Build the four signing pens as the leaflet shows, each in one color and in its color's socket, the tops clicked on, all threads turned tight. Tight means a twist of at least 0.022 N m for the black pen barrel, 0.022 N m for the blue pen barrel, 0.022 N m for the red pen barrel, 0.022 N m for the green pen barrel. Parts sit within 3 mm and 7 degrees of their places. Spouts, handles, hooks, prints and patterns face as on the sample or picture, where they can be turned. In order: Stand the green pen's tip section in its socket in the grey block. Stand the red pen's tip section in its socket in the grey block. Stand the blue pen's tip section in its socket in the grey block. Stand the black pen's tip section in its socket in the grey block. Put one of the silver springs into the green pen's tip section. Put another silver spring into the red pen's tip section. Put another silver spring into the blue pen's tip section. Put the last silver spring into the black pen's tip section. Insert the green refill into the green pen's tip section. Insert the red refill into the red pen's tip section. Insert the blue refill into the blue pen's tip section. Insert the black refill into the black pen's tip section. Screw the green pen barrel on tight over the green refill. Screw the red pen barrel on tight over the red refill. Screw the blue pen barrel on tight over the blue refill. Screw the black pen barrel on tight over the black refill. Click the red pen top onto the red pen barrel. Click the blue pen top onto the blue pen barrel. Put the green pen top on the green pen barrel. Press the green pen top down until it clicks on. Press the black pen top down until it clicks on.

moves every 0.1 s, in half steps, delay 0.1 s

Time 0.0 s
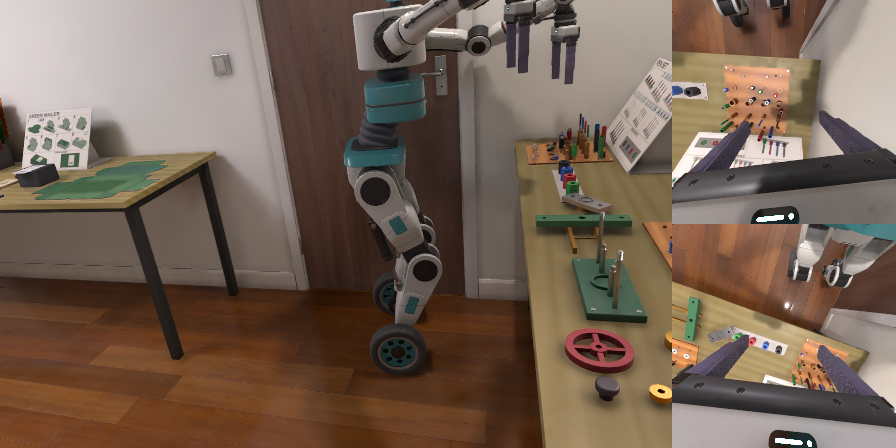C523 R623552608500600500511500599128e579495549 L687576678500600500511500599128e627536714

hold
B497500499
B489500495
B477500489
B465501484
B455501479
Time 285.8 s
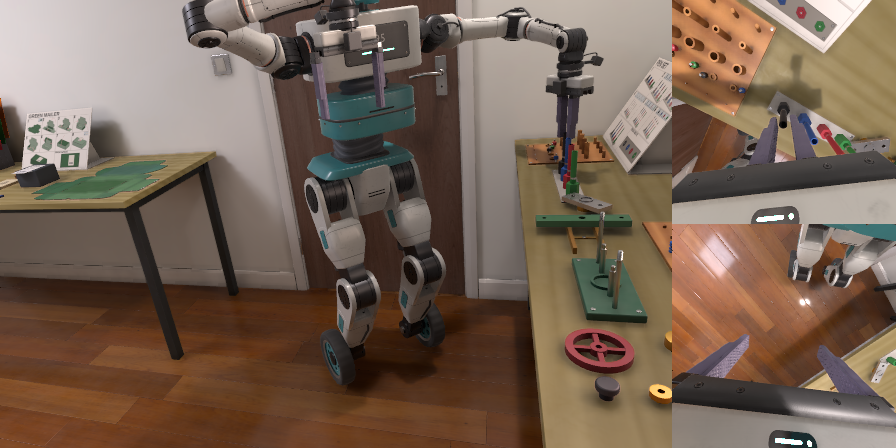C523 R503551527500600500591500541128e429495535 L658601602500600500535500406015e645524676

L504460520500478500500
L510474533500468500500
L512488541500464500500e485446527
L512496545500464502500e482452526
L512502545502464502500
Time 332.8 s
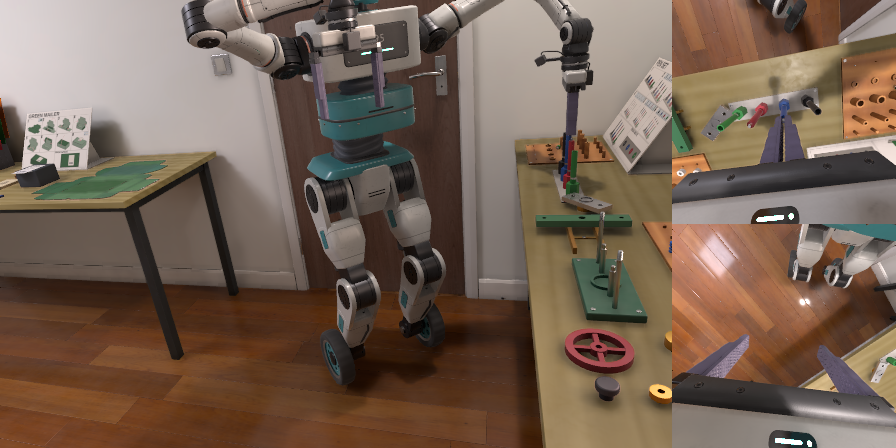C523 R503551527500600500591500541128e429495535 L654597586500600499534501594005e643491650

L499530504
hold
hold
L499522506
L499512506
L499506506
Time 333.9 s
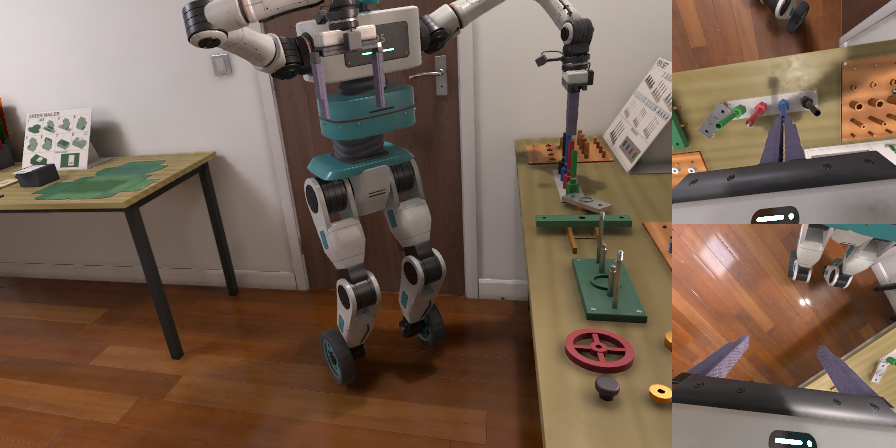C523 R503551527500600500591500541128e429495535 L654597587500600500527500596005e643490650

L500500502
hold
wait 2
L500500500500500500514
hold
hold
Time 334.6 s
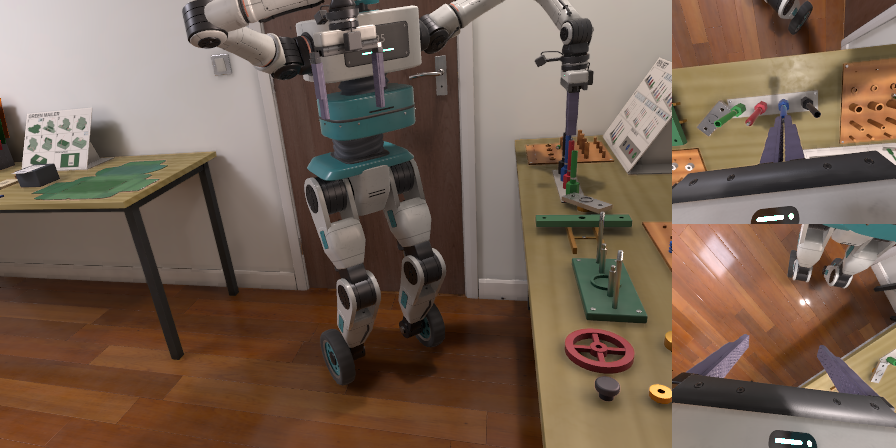C523 R503551527500600500591500541128e429495535 L654597587500600499527501596005e643490650

hold
hold
hold
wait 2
L500486500500500500516
L500466500
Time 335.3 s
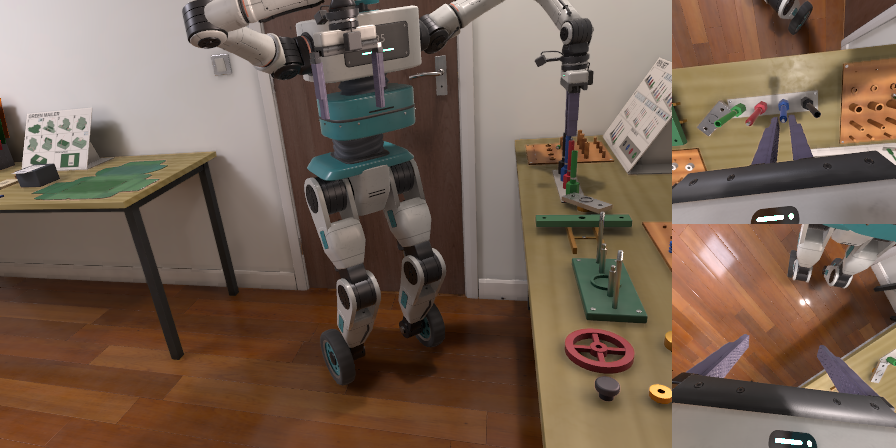C523 R503551527500600500591500541128e429495535 L654597587500600499527500596019e643490650

L500438502500502500500
L502420512502504500500e485474531
L513426538502508500500e486484555
L525446567500510500500e491506581
L530478588500512502500e492524591
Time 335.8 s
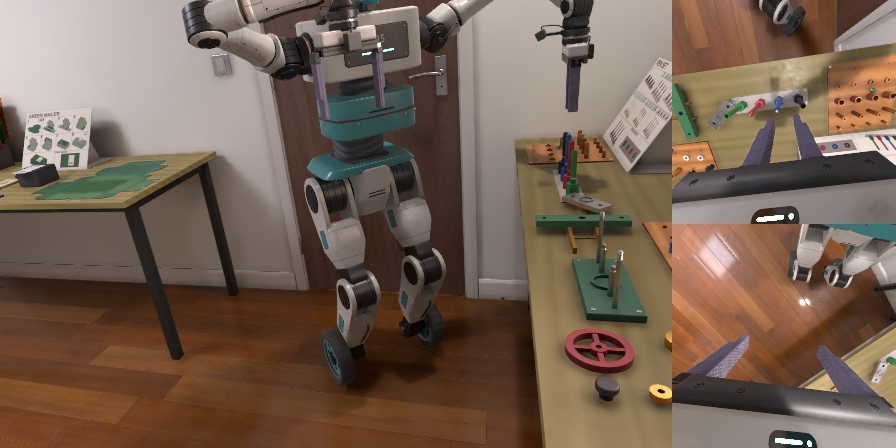C523 R503552527500600500591500541128e429495535 L656580593501600499531500595035e640486659

L532506596502512502500e489526583
L532524596502512500500e480510569
L532530594502512500500e473492554
L532532596502512500500
L534532595502510500500
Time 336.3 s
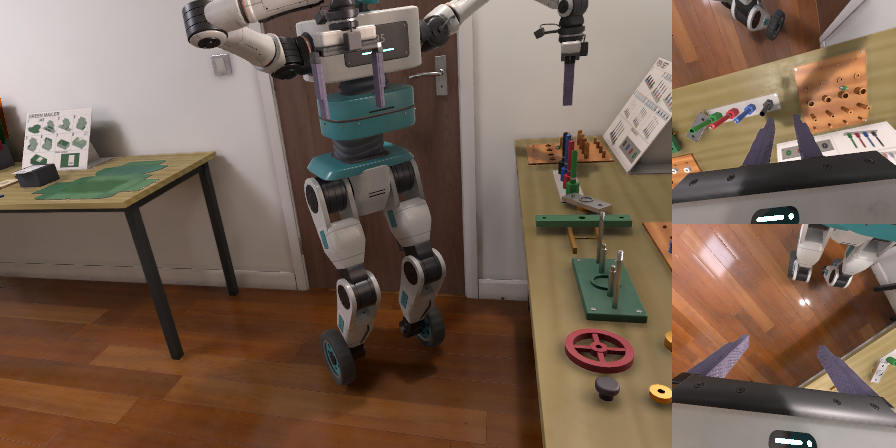C523 R503552527500600500591500541128e429495535 L665583618500600499541501591035e635489681

L534534593502510500500
L531536592502512500500
L531540590502512500500
L532546588502512500500
L529554582502510498500
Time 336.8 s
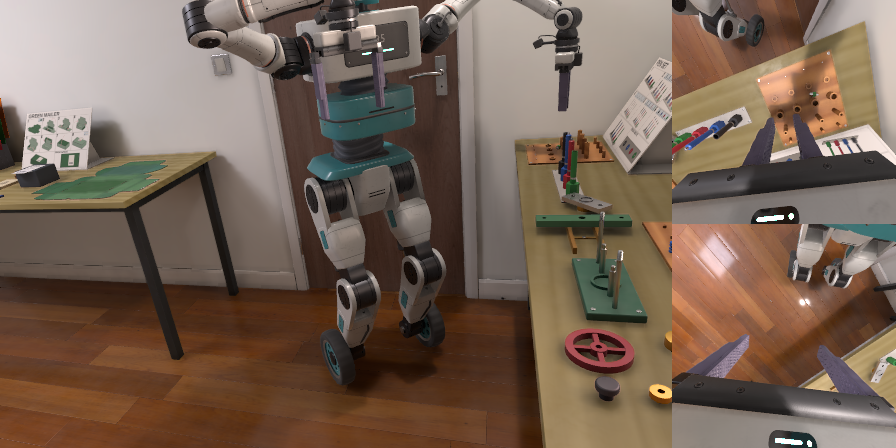C523 R503551527500600500591500541128e429495535 L674594646499600500552501585035e628488691

L526562576500510498500
L523572567500512500500
L520580555502512500500
L515578536502510500500
L508568519502508498500
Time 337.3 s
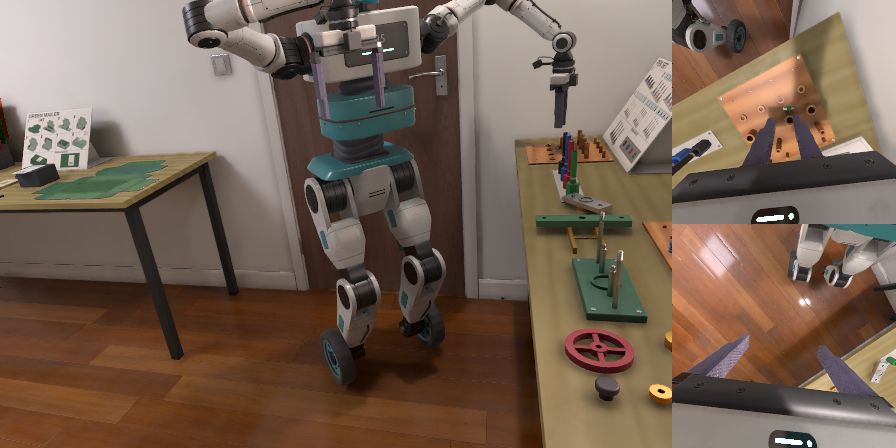C523 R503551527500600500591500541128e429495535 L680614662499600499560501580035e632497692

L501548508
L498530502500502500500
L500516502
L502508500
hold
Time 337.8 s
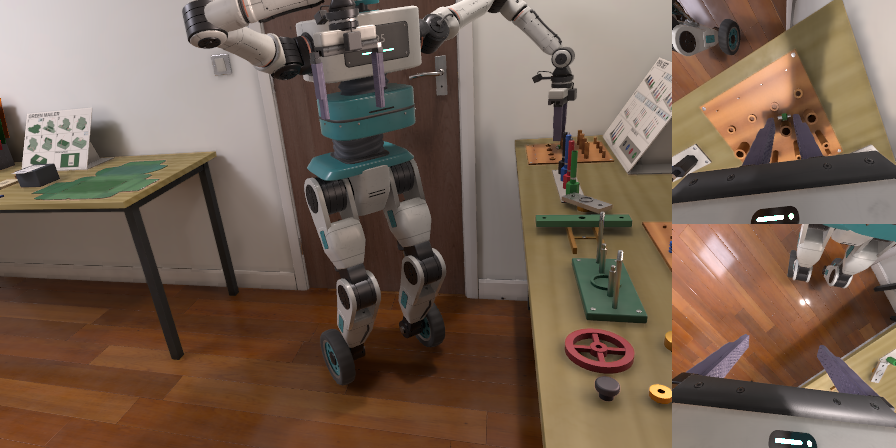C523 R503551527500600500591500541128e429495535 L680622663500600499562501578035e635501691

L500502500
hold
hold
hold
L500508500
L498518502
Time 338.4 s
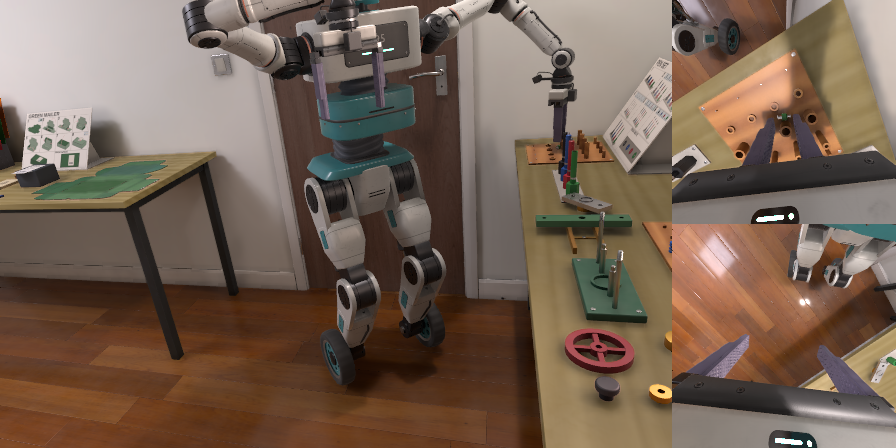C523 R503551527500600500591500541128e429495535 L680623663500600500562501578035e635502690

L498528502
L500532500
L500528500
L500520500
hold
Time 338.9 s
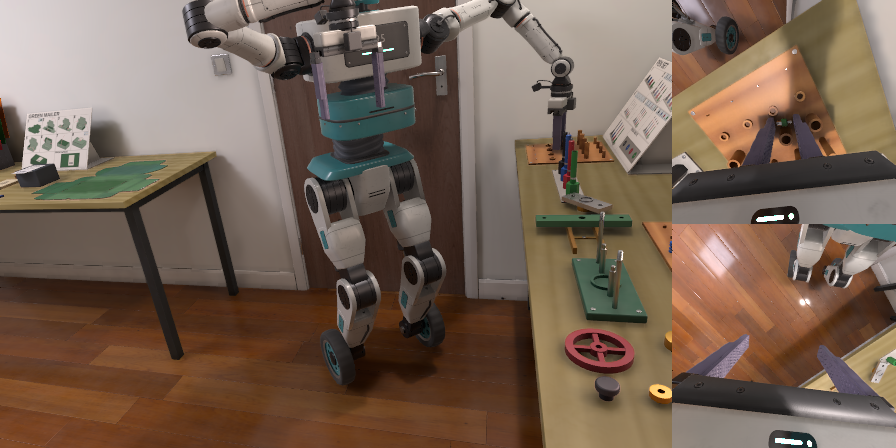C523 R503551527500600500591500541128e429495535 L680630664499600500562501578035e637506689

hold
L500500500
hold
L500500500500500500466
hold
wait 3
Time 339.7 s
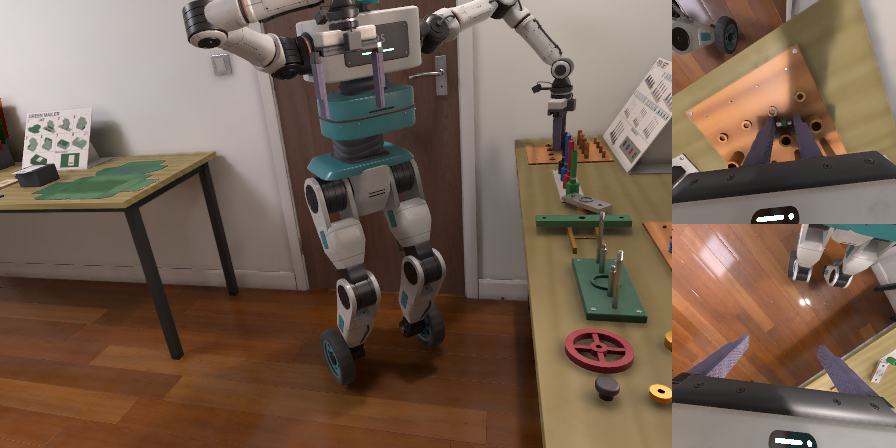C523 R503551527500600500591500541128e429495535 L680631664500600500562501578027e637507688

hold
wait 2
L500490500
L498480498500502500500
L491472494500506500500
L479472488500512500500
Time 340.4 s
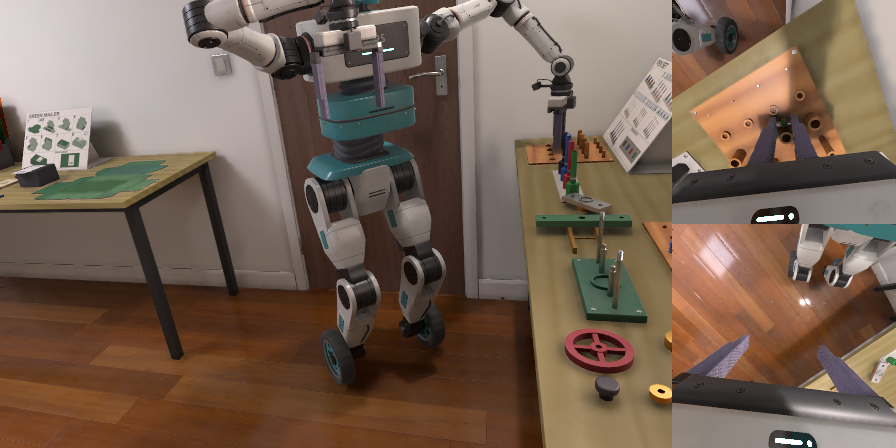C523 R503551527500600500591500541128e429495535 L680628663500600500563500578026e637505689

L466482480500520500500
L454494472500524500500
L450500471500526500500
L450502471500528500500
L450500471500528502500
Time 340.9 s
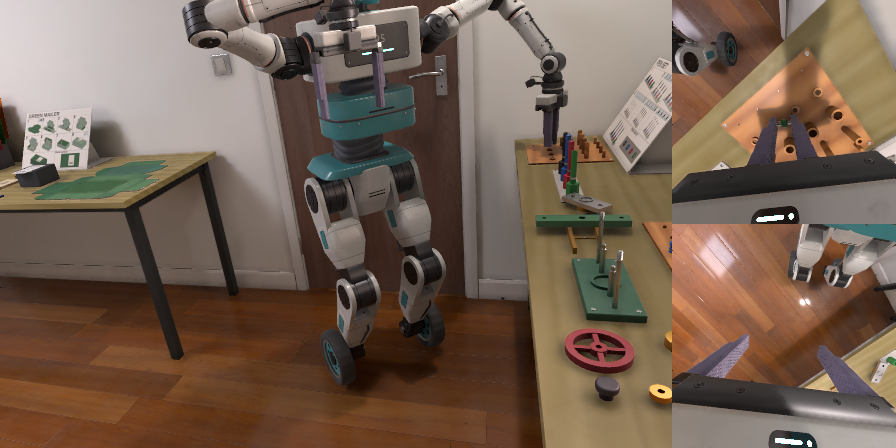C523 R503551527500600500591500541128e429495535 L668625656500600500579500561026e634499690

L450500471500528502500
L450502471500528500500
L452506472500526500500
L468518480500518500500
L484530489500508500500
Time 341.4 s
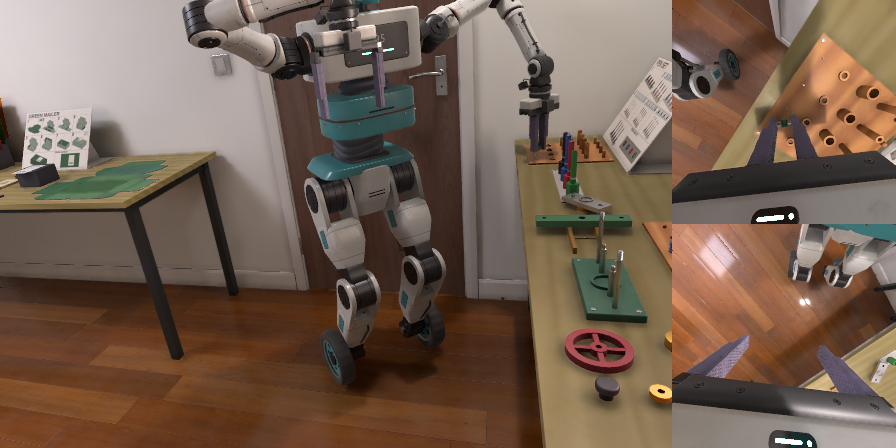C523 R503551527500600500591500541128e429495535 L656625649500600500591500541026e634498689

L493528497
L498518500
hold
L500502500
hold
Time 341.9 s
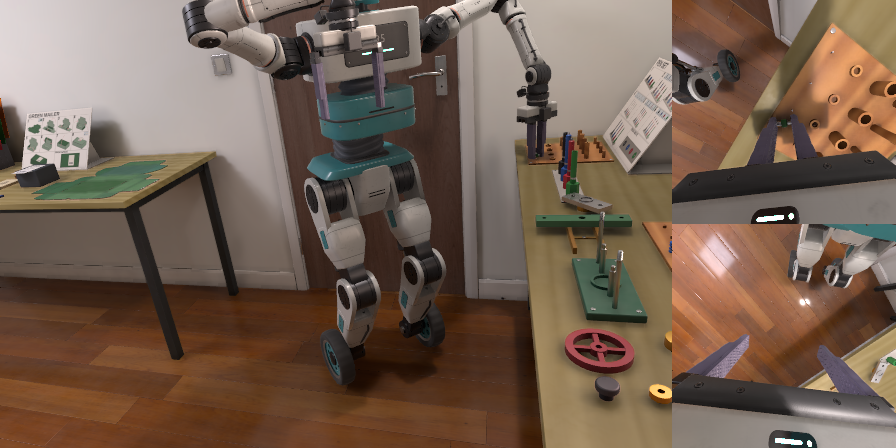C523 R503551527500600500591500541128e429495535 L655631648500600500592500540026e637502687

hold
L500500500500502500500
hold
hold
L500500500500500500510
L500500500500500500508
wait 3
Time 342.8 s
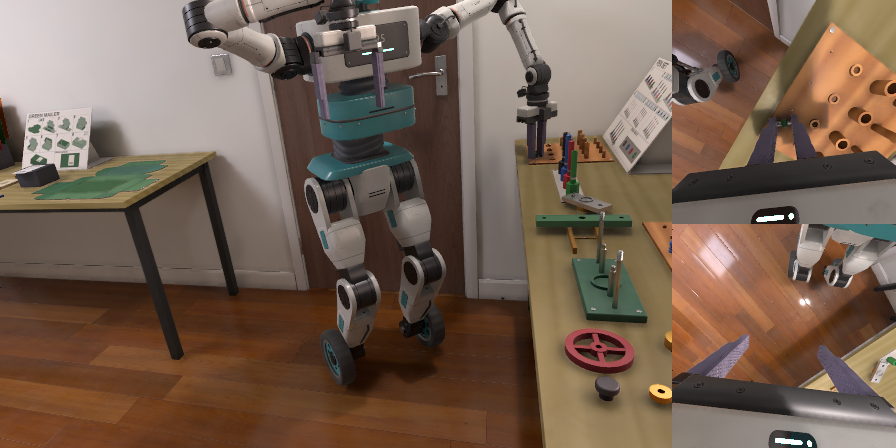C523 R503551527500600500591500541128e429495535 L655631648500600500592500539032e637502687

hold
hold
hold
L500484500
L500468500500498500500
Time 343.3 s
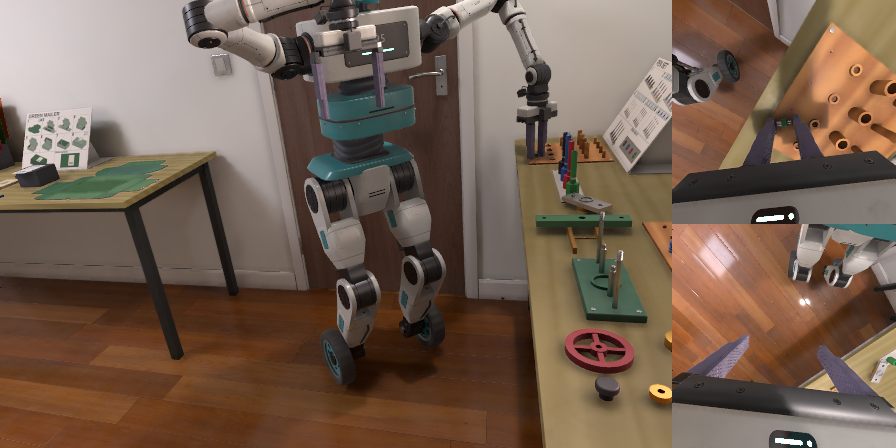C523 R503551527500600500591500541128e429495535 L655630648500600500592500539034e636501687

L500470500501488504500
L498482500504478509500
L500490502506470513500
L498496502507468515500
L498498502505466513500
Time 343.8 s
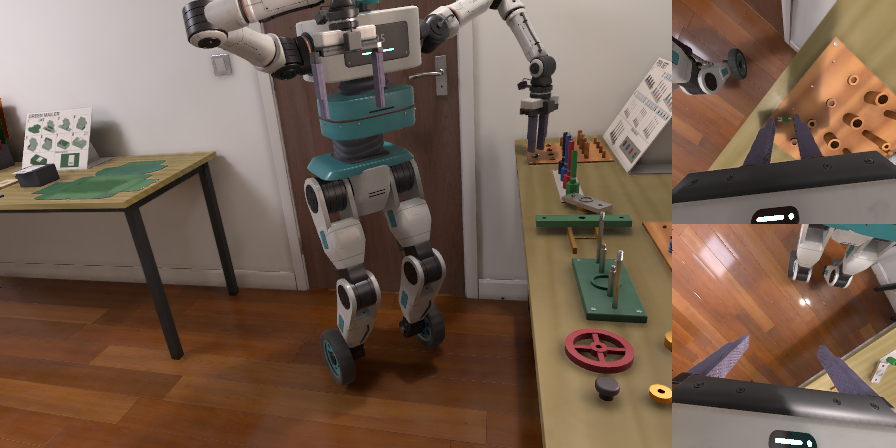C523 R503551527500600500591500541128e429495535 L655625648494600502585504552034e635499688

L498500500505466513500
L498500500506466513500
L498500500507468515500
L498500500505468515500
L498500500505466513500
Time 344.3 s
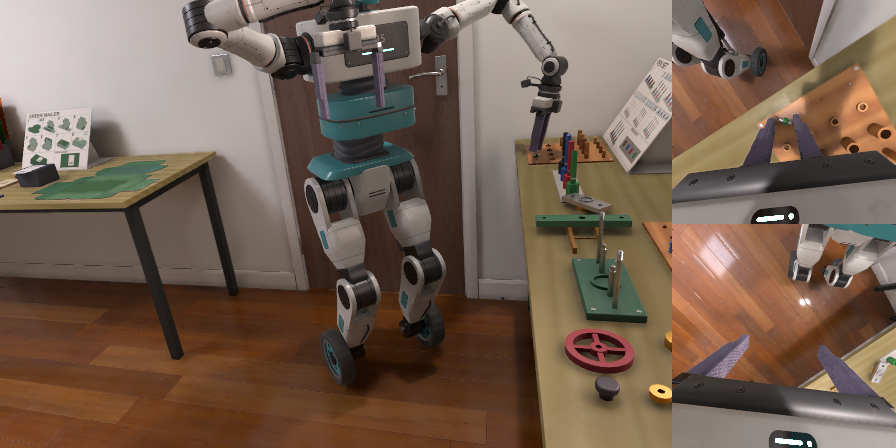C523 R503551527500600500591500541128e429495535 L654624648478598503561511579034e637504687

L498500500506466513500
L498500500506466513500
L500500500506466513500
L500500500506468513500
L498500500505468513500
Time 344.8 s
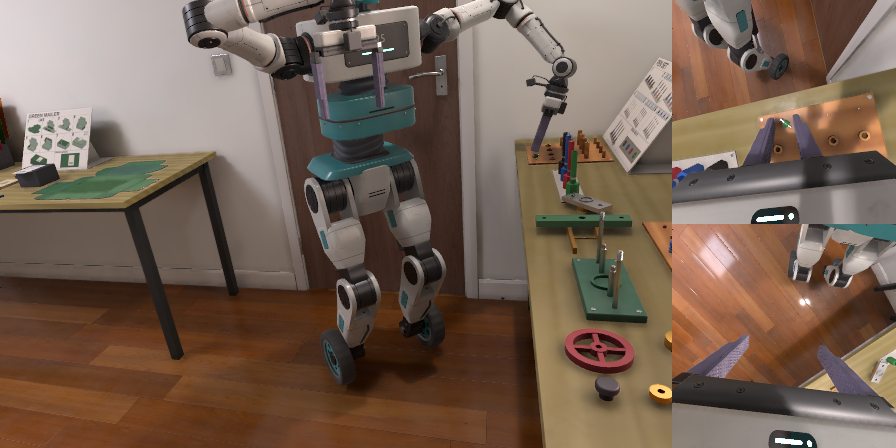C523 R503551527500600500591500541128e429495535 L654624648467594500534512593034e639507686

L498500498505466515500
L500500498507466515500
L500500498506466513500
L500500498506468513500
L500498498506468513500
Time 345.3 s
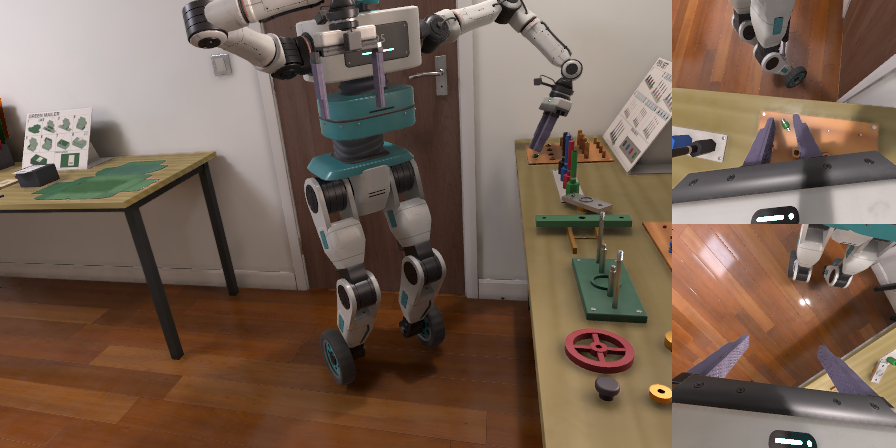C523 R503551527500600500591500541128e429495535 L653624648455589492501509600034e640511685

L500498498505466513500
L500500498505466513500
L500500498505472513500
L502500498504476509500
L502500500503482508500
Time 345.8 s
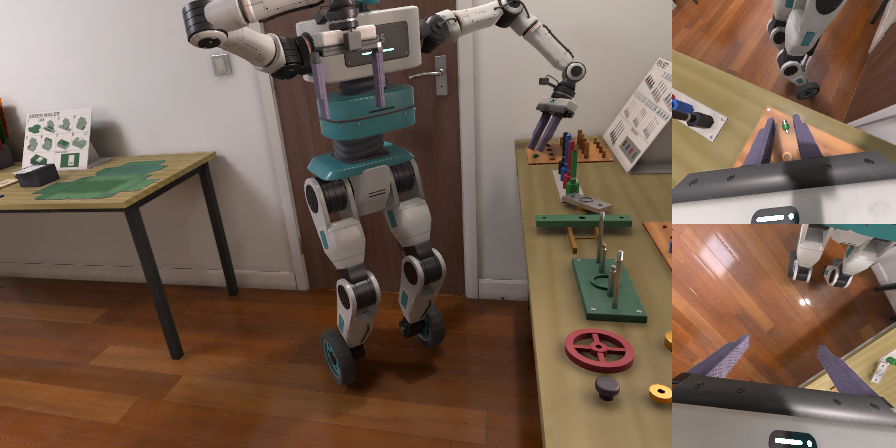C523 R503551527500600500591500541128e429495535 L653624647448583480468502595034e641514683

L500500500503490504500
L500500500500496502500
L500500500
L500500500500500500500
hold
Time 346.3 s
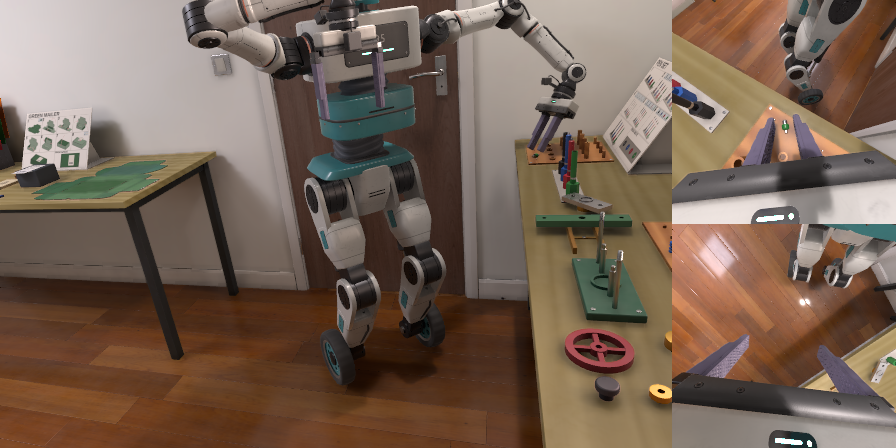C523 R503551527500600500591500541128e429495535 L653624647447582478461500592034e641515683

hold
L500504500500500500489
L500508500
L500514500
L500516500
L500516500
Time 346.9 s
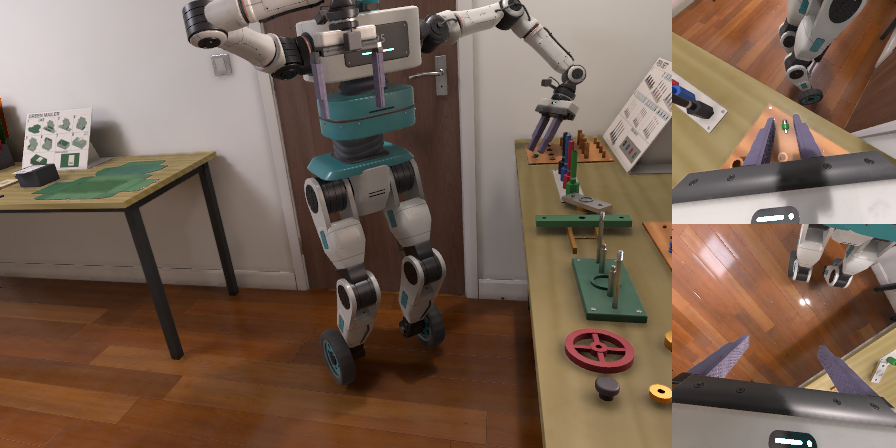C523 R503551527500600500591500541128e429495535 L653626647447582478461500592026e642516683

L500516500
L498512500
L498506500
L500502500
hold
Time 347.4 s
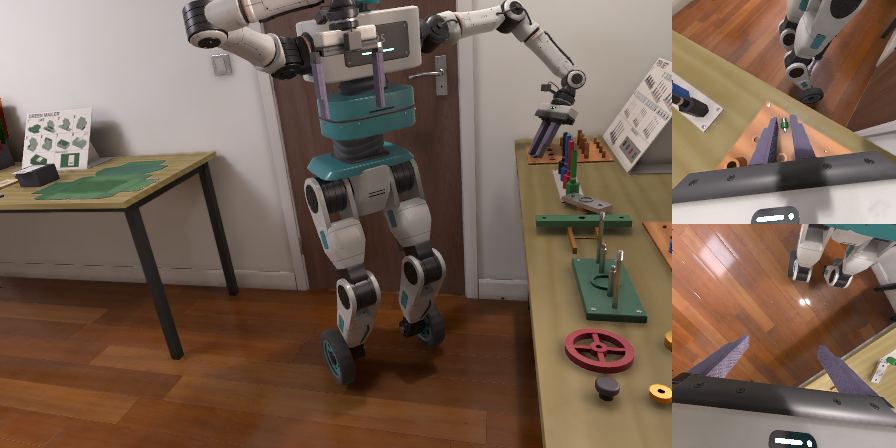C523 R503551527500600500591500541128e429495535 L653629647447582478461500592023e642518682

hold
L500500500500500498477
hold
hold
hold
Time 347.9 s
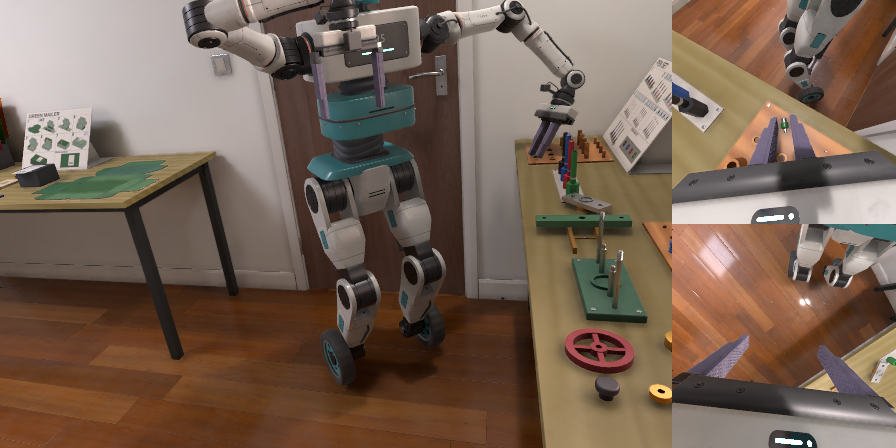C523 R503551527500600500591500541128e429495535 L653629647448582478461500592023e642518682

hold
hold
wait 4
L500484500
L500466500
L500444500
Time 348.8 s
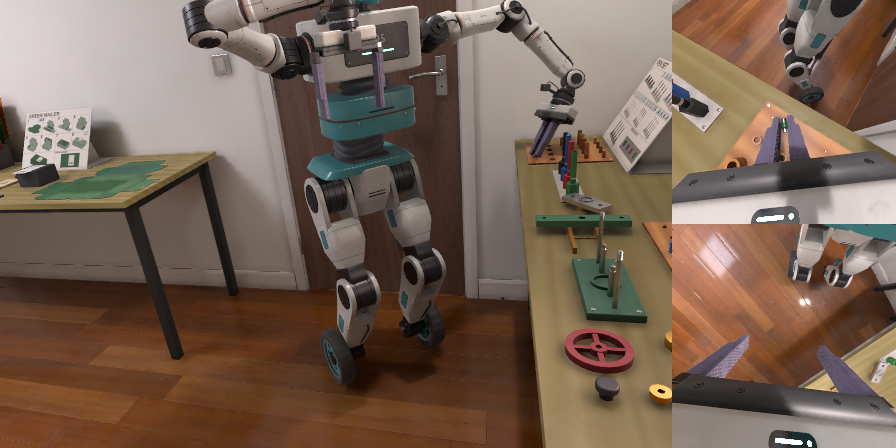C523 R503551527500600500591500541128e429495535 L653628647448582478461500592013e642517682

L498426500
L500412500
L500408498
L499408492500504498500
L497414482499506492500
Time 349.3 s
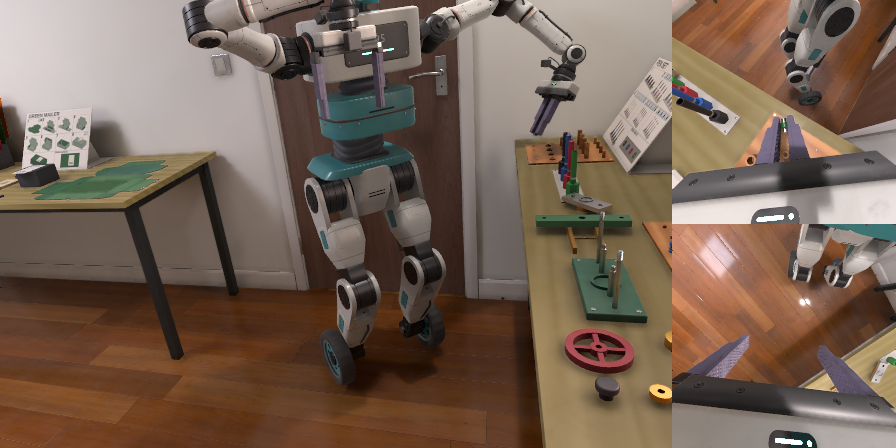C523 R503551527500600500591500541128e429495535 L653605647448583478461501592013e635500688

L495434464497510482500
L493458449493516475500
L493480442493518471500
L495492440492516469500
L493498440492516469500
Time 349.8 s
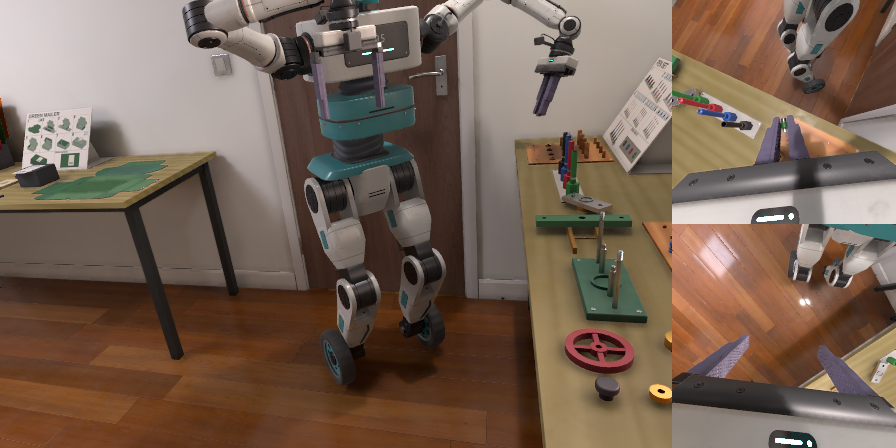C523 R503552527500600500591500541128e429495535 L652592635465591480475511596013e629489691

L493500440492518469500
L495500442492518469500
L495500442495518470500
L495498440495516470500
L495498440492516469500
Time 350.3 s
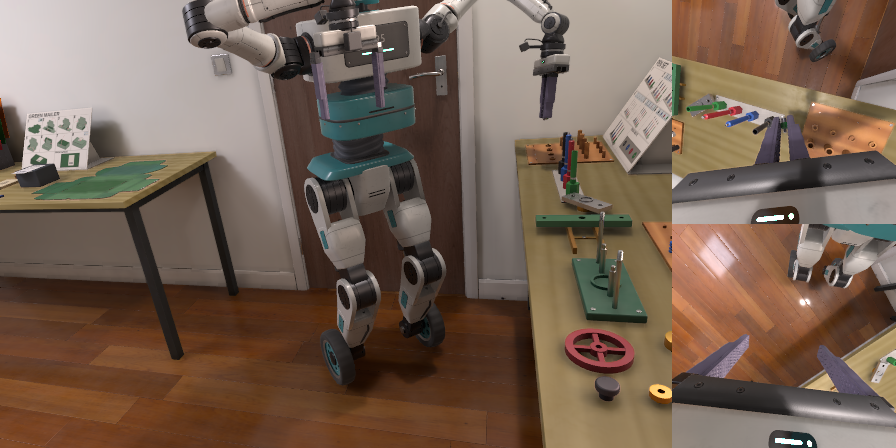C523 R503551527500600500591500541128e429495535 L651592621487597479494520598013e628485689

L495498440492518469500
L495496440492518469500
L495496440492518469500e505472450
L493496440492518469500e509476448
L493496438494518469500e518496456
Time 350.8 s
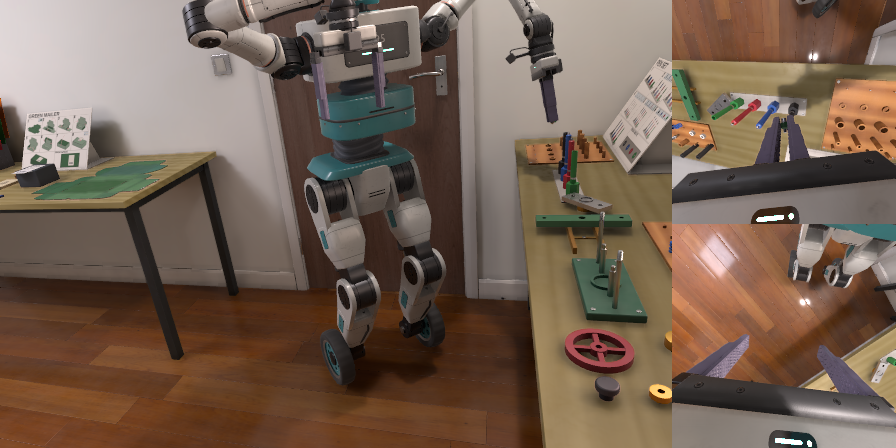C523 R503551527500600500591500541128e430495535 L649591602514595473520524595013e630478676

L493496438492518469500
L495496438492518469500
L496492436492518469500
L496492436492516469500e539556468
L495492438492516469500e534550455
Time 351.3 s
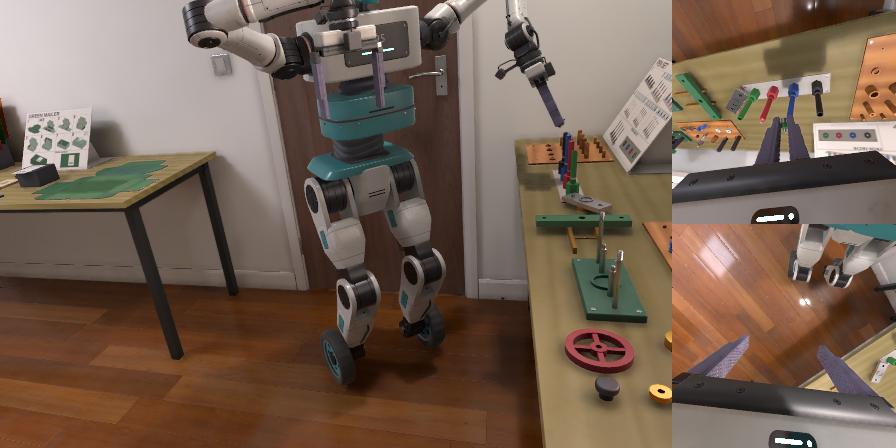C523 R503551527500600500591500541128e429495535 L647590585535586464542520588013e640489667

L495490438492518469500e526536442
L494490436492518469500e517516428
L492492436492518469500e506504411
L490494437492518469500
L488500437494520469500
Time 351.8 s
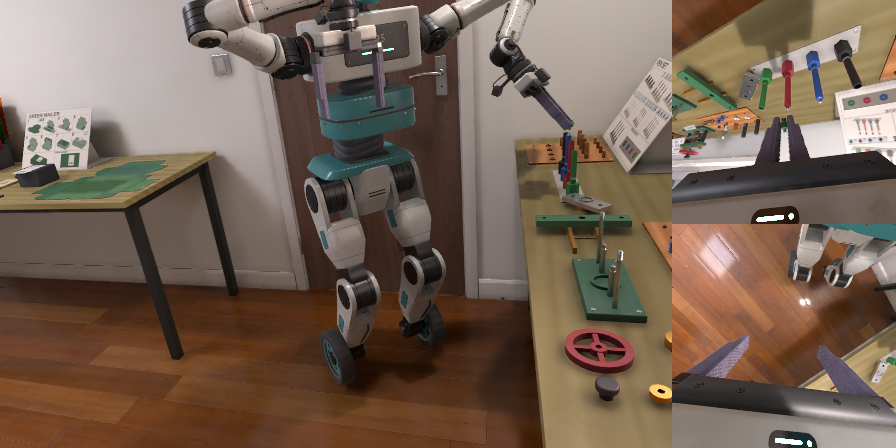C523 R503552527500600500591500541128e429495535 L645587568552570452560510579013e644493646

L489510439495518470500
L490530455494512479500
L494546477496508489500
L499542492
L500528500
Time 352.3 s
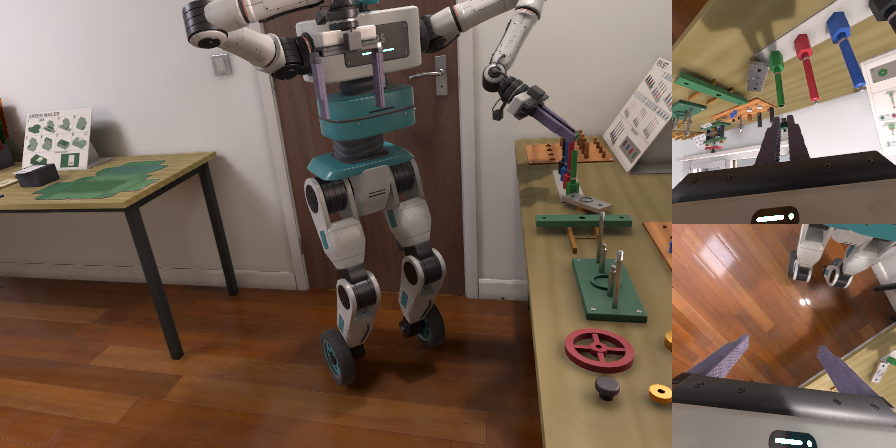C523 R503552527500600500591500541128e429495535 L643595556559557443570500572013e643501626

L500514500
L500504500
hold
hold
hold
hold
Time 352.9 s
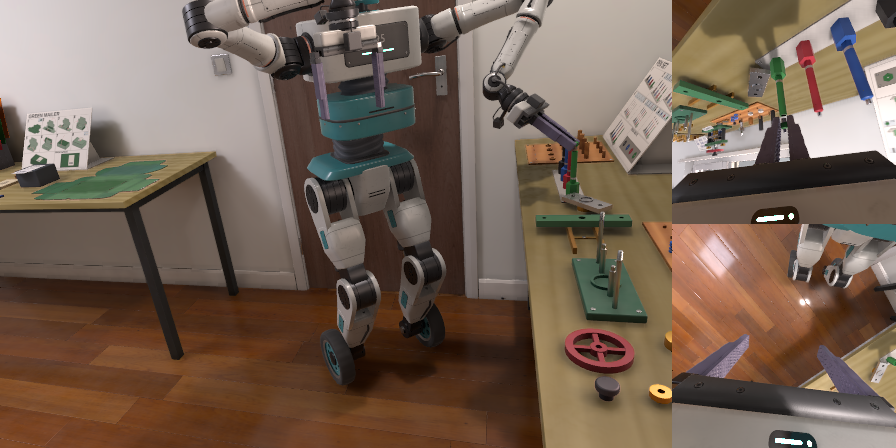C523 R503551527500600500591500541128e429495535 L643597556559557442570500571013e643503626

L500502500
hold
L500504500
L500506500
L500506500
L500508500
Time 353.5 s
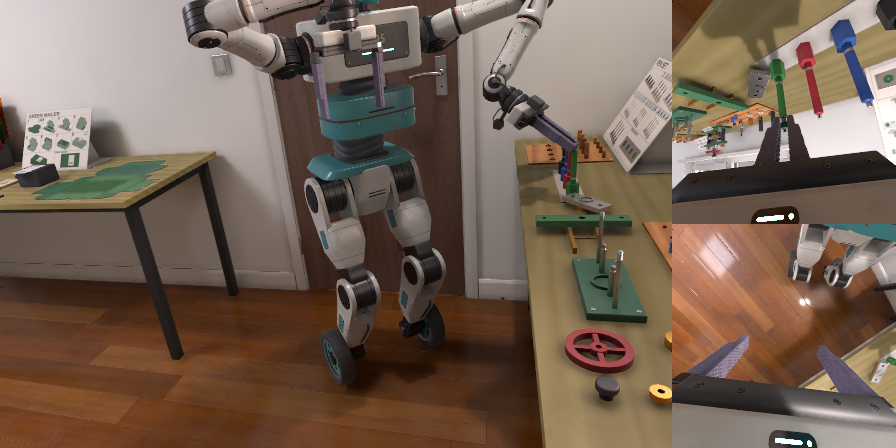C523 R503551527500600500591500541128e429495535 L643598556559557442570500571013e643503625

L500510500
L500508500
hold
hold
L500504500502500500510
Le497496492
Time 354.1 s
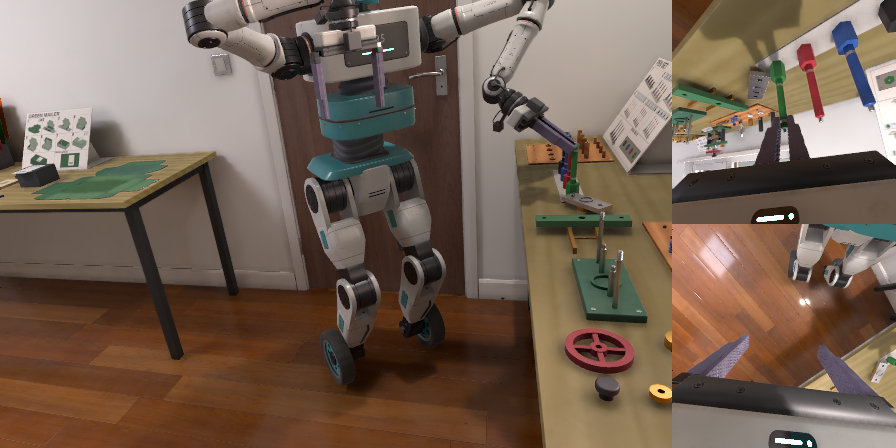C523 R503551527500600500591500541128e429495535 L643599556559556442570500571013e643504624

hold
hold
hold
hold
L502500500505500505500
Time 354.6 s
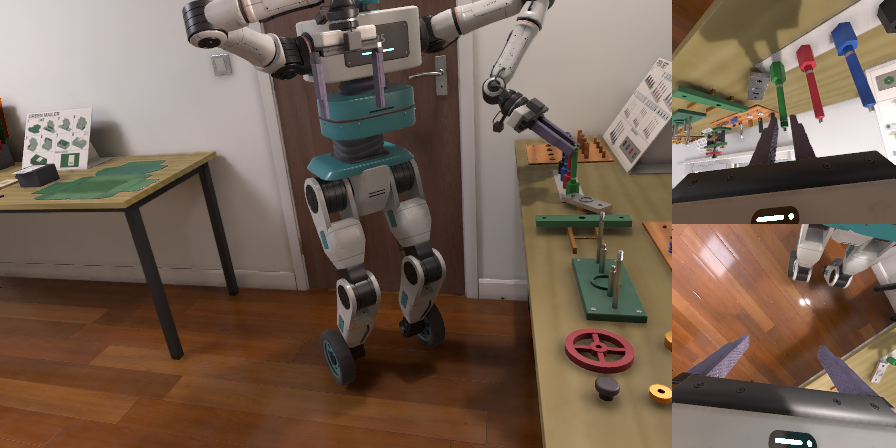C523 R503551527500600500591500541128e429495535 L643600556559557443570499571023e643504623

L502500500510500510500
L502500500515500516500
L502500500518500519500
L502500500522500522500e489452516
L502500500525500524500
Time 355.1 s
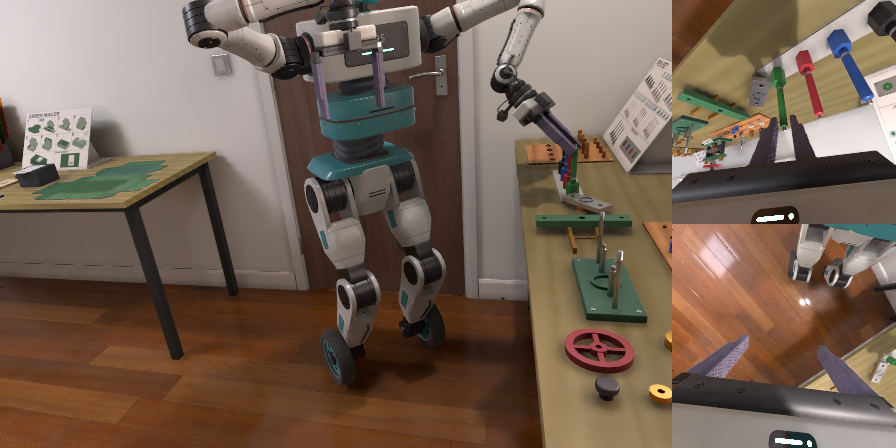C523 R503551527500600500591500541128e429495535 L644600556551571451570500571023e642498628

L500498500525500526500e483456509
L500496500525500526500e490470510
L500496500525500526500e493482505
L500496500525498526500e496494501
L500496500525498526500
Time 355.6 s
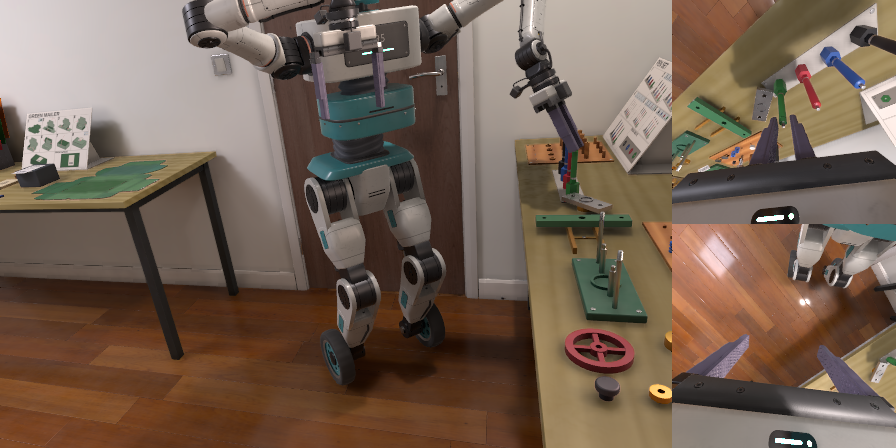C523 R503552527500600500591500541128e429495535 L644599556531590469570500571023e639488630

L498496502525500526500
L496496503525502526500
L496494503525500526500
L496494501522500522500
L496496501518502519500
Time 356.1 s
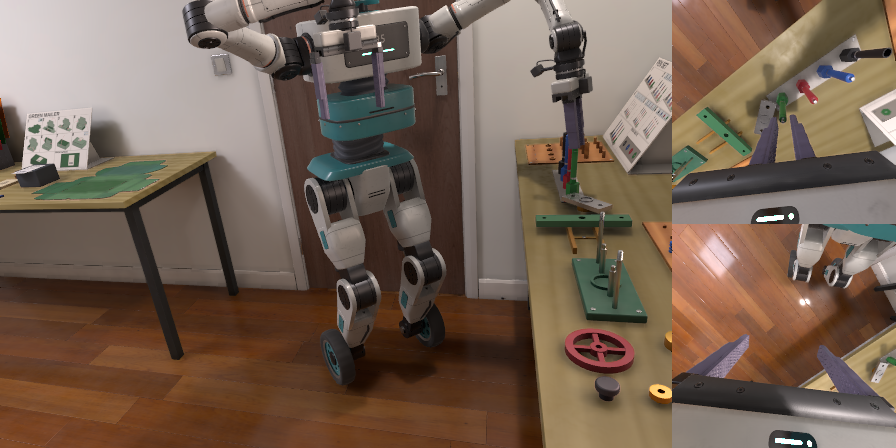C523 R503551527500600500591500541128e429495535 L644597556507600493570500572023e639492626

L498496500513500514500
L498498500508500509500
hold
hold
L500500500500500500500
hold
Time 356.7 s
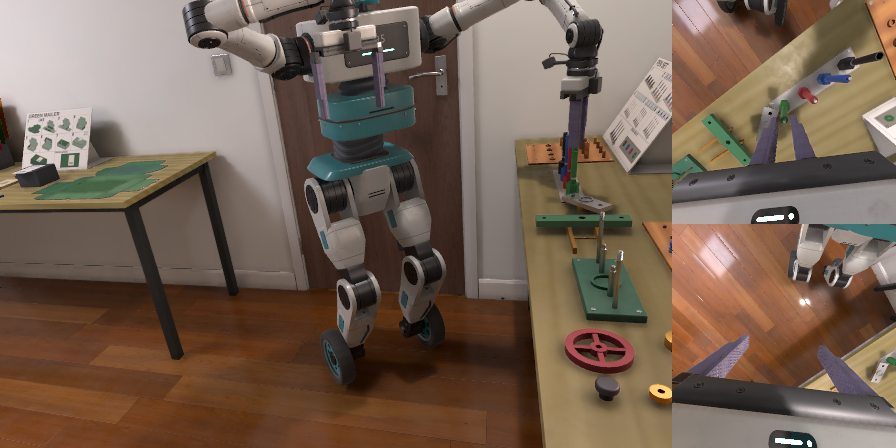C523 R503551527500600500591500541128e429495535 L643596556499600500570501572023e639495623

hold
L502502502500500500477
L504504501
hold
hold
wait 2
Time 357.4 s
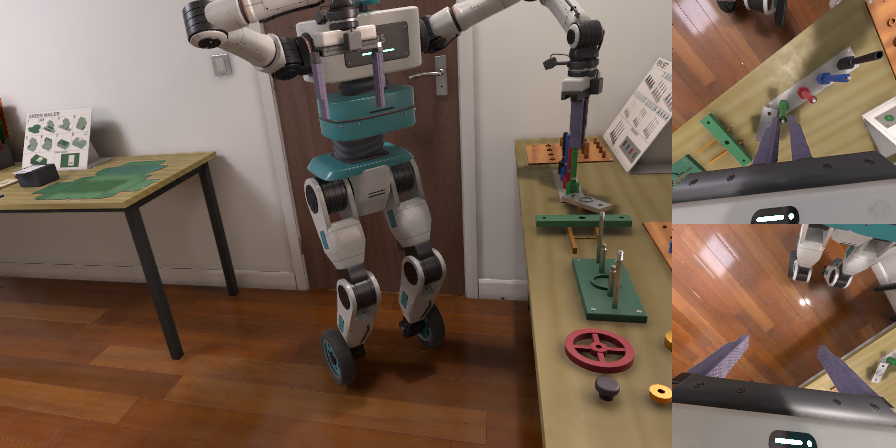C523 R503551527500600500591500541128e429495535 L644597556499600500570501571006e640495623

hold
hold
L496500501
L494504503
L496510503
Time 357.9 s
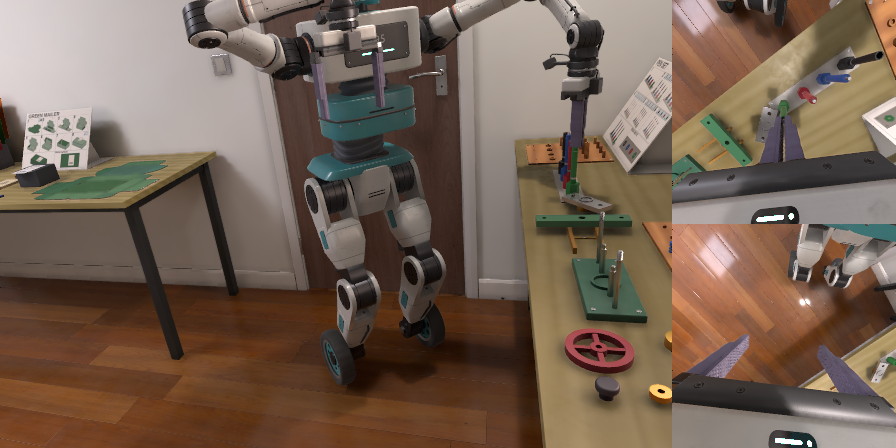C523 R503551527500600500591500541128e429495535 L644597556499600500570501572005e640495623

L498516502
L500522502
L500528502
L501532504
hold
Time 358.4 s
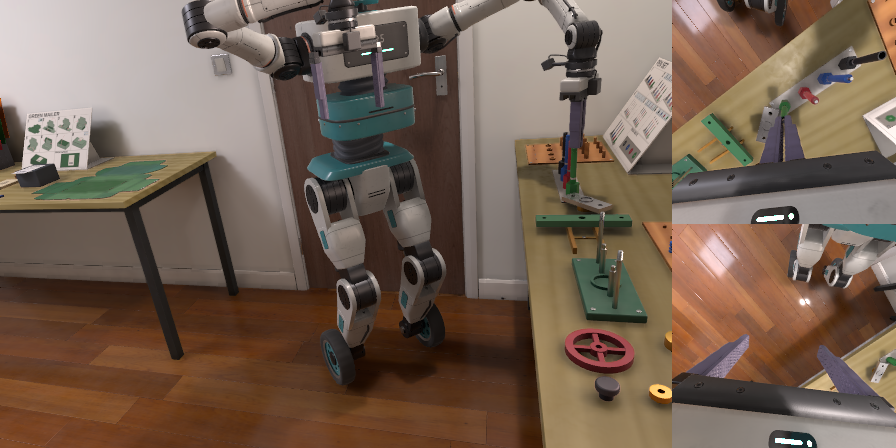C523 R503551527500600500591500541128e429495535 L643597555500600499570501572005e640496623

L501532506
L501530506
L499524506
L499514508
L499508506
